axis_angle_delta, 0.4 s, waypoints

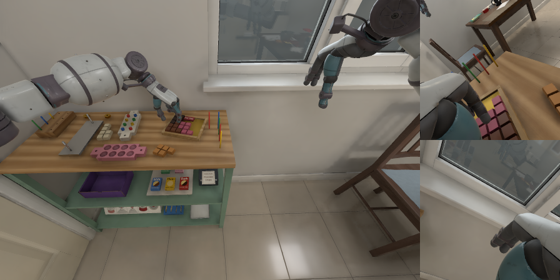R 747 -236 281, 0 0 -100, 100 0 0, 119, tips 21 -14 152, 30 130 154, 6 130 155. L 790 298 70, 0 -2 -100, 5 100 -2, 33, tips 21 -21 153, 21 -95 155, 9 -54 85. Base. Camera 231 14 520, 70 12 -70, 17 -99 0

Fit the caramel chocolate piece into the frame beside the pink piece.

right position: 0.0 0.0 0.0
left position: 0.0 -0.1 0.5; rotation: 0.81 0.41 -0.42 0.4; gripper: 3.6; thumb: 0.0 0.1 0.0; index: 0.0 -0.1 0.0; middle: 0.0 0.0 0.7
base: 0.0 0.0 0.0
